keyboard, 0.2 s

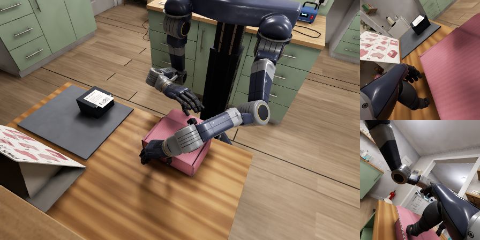R 75 605 614, 52 62 -59, 41 -79 -46, 96, tips 19 -7 123, 22 106 124, 4 106 125, -13 107 121, -28 104 102. L -54 693 437, 0 100 -1, 90 0 -43, 58, tips 15 -10 125, 21 -83 125, 4 -83 125, -13 -84 121, -28 -86 109. Base. Camera 1609, 3 73 68, 100 -4 0

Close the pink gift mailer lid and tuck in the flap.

R> f14 thumb -2 0 0 L> d5 w8
